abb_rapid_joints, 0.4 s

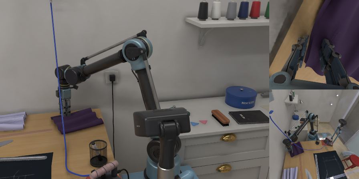R joints -45 19 116 2 88 -67, 726 476 833, -1 5 -100, -93 -36 -1, 36. Camera -948 436 1636, 90 -21 -37, -22 -97 1
MoveAbsJ [-44.6,19.0,116.4,2.0,87.6,-66.7], vmax, fine, tool0;
g_MoveTo 35.7;

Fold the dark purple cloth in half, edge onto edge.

MoveAbsJ [-44.6,19.3,117.0,2.1,87.6,-66.7], vmax, fine, tool0;
